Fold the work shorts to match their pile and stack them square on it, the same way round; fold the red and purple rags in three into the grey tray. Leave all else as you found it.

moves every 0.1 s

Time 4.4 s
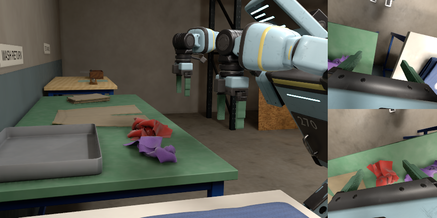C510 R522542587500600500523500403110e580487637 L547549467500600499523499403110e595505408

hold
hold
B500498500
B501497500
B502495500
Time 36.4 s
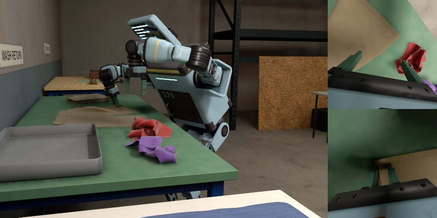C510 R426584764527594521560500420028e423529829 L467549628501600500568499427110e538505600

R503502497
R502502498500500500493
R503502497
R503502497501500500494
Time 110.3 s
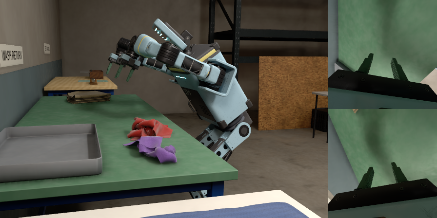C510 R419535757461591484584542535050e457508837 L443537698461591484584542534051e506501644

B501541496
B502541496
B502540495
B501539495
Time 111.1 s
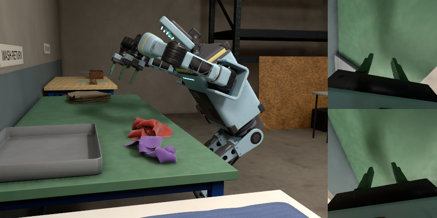C510 R428535730461591485585542533050e468508808 L450536671461591485585542532051e513501613

B501536496
B501535496
B501534496
B501533496
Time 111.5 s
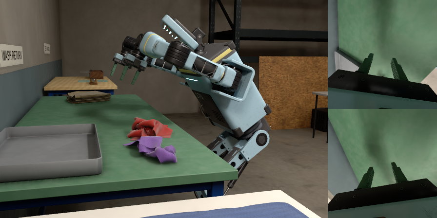C510 R432535715460591485585542532050e473508794 L454537656460591485585542531051e515501599

B500532496
B500532497
B501531497
B501530497
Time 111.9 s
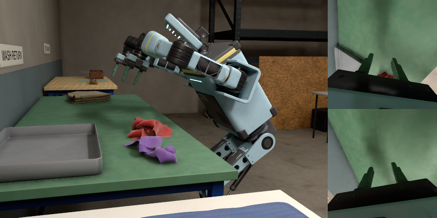C510 R436535705460591485585542531050e478508782 L457536645460591486585542530051e518501587

B501529497
B501528497
B501526497
B500525497
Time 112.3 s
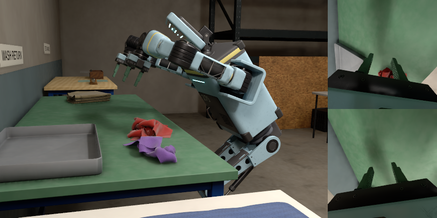C510 R439535693460591486586542530050e481508771 L460537633460591486586542530051e520501576

B500524497
B501523497
B501521498
B501520498
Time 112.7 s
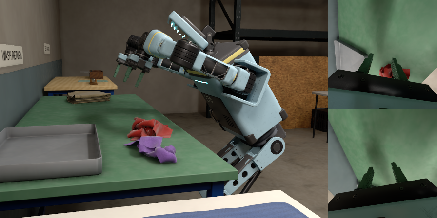C510 R441535685460591486586542529050e484508763 L461537625460591486586542529051e521501567

B500519498
B500518498
B500517498
B501515498
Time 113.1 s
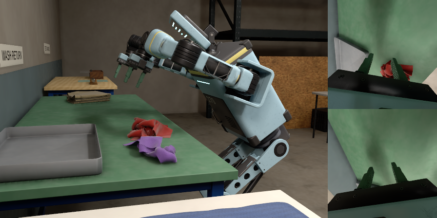C510 R443535678460591486586542529050e487508756 L463536618460591487586542528051e522501559

B501513499
B500512499
B500511499
B500510499
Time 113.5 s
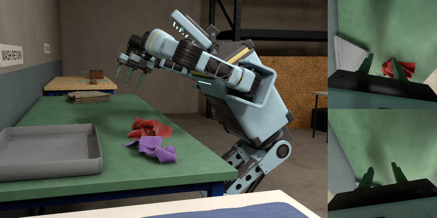C510 R444535673460591487586542528050e488508751 L464537613460591487586542528051e523501554

B500508499
B500506499
B500505499
B500504500
